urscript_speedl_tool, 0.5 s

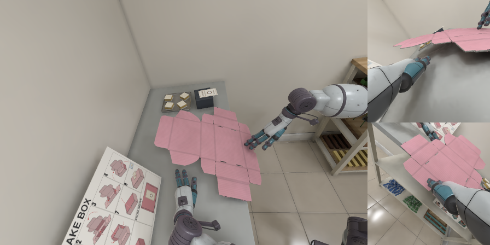R 335 764 558, 14 99 1, -99 14 -10, 36, tips 72 128 92, 37 177 119, 6 191 124. L -111 770 297, -5 97 25, 21 26 -94, 36, tips 72 -128 92, 38 -177 119, 6 -190 126. Base. Camera 1549, -12 69 71, 99 17 0

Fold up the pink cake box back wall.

speedl(in_tool([0.000, 0.000, 0.000, 0.00, 0.00, 0.00]), a=5) # right
rq_move(180) # right
set_thumb([0.000, 0.000, 0.000]) # right
set_index([0.000, 0.000, 0.000]) # right
set_middle([0.000, -0.005, 0.005]) # right
speedl(in_tool([0.020, -0.178, 0.079, 0.07, 0.01, 0.01]), a=5) # left
rq_move(180) # left
set_thumb([0.000, 0.000, 0.000]) # left
set_index([0.000, 0.000, 0.000]) # left
set_middle([0.000, 0.000, 0.000]) # left
set_base([0.000, 0.000, 0.000])
